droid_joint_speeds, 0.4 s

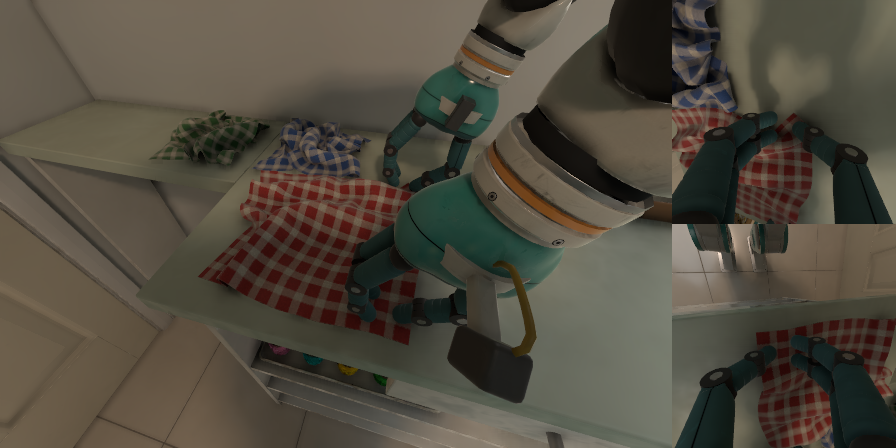R joints 87 41 -99 121 66 -50 16, 303 2 822, 2 30 -95, 0 95 31, 15, tips 0 -17 145, 12 15 147, -12 15 147. L joints 98 5 -106 45 -78 79 -33, 511 0 823, 0 30 -95, -2 -95 -30, 16, tips 0 18 146, 12 -15 147, -12 -15 147. Torso joints 486. Base. Head 15 46. Camera 185 21 1043, 67 18 -72, 26 -97 0

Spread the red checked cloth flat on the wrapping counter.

[0.05, -0.06, -0.01, -0.01, 0.06, -0.12, 0.05, 0.82, 0.000, 0.003, 0.001, 0.000, 0.000, 0.000, 0.000, 0.000, 0.000, -0.06, -0.05, 0.07, -0.28, 0.03, -0.04, -0.23, 0.82, 0.000, -0.004, -0.001, 0.000, 0.000, 0.000, 0.000, 0.000, 0.000, 0.000, 0.000, 0.000, 0.000, 0.00, 0.00]
